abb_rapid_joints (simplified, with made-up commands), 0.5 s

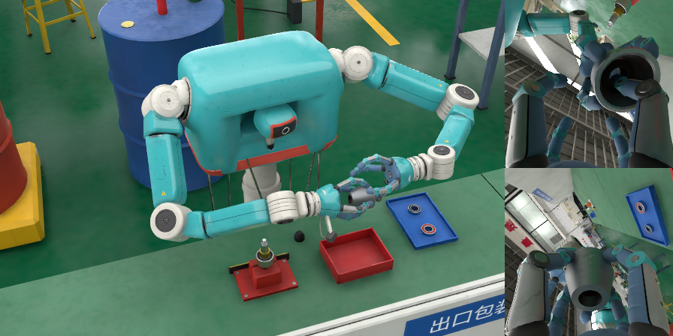R joints 49 20 -47 99 -91 34 44, 422 126 237, 5 99 -14, -98 2 -20, 51, tips 0 -31 122, 32 0 122, 0 34 122, -33 0 123. L joints 41 63 -42 109 -22 45 86, 416 124 286, -3 -100 -1, 19 1 -98, 75, tips 0 44 123, 44 0 123, 0 -44 123, -44 0 123. Torso joints 500. Base. Camera 1435 -474 1304, -73 23 -64, 32 95 -4
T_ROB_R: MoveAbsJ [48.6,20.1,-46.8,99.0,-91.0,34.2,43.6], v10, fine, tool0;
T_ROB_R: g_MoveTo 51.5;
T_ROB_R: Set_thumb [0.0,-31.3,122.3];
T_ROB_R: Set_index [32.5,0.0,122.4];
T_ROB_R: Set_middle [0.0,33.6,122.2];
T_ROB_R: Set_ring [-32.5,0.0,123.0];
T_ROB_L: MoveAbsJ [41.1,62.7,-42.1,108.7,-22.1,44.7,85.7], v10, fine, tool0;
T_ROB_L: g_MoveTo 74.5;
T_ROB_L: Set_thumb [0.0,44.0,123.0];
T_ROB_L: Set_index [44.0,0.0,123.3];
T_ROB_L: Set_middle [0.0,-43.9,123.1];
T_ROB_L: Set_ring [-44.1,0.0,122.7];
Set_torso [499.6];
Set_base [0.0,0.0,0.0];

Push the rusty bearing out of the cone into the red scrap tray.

T_ROB_R: MoveAbsJ [48.1,20.6,-47.0,100.0,-91.4,34.1,44.1], v10, fine, tool0;
T_ROB_R: g_MoveTo 37.0;
T_ROB_R: Set_thumb [0.0,2.0,103.9];
T_ROB_R: Set_index [-12.6,0.0,92.3];
T_ROB_R: Set_middle [0.0,-12.6,93.1];
T_ROB_R: Set_ring [12.4,0.0,92.1];
T_ROB_L: MoveAbsJ [40.9,63.2,-42.9,111.3,-23.6,41.6,85.5], v30, fine, tool0;
T_ROB_L: g_MoveTo 70.5;
T_ROB_L: Set_thumb [0.0,40.1,122.0];
T_ROB_L: Set_index [44.7,0.0,123.2];
T_ROB_L: Set_middle [0.0,-44.2,123.1];
T_ROB_L: Set_ring [-44.4,0.0,122.7];
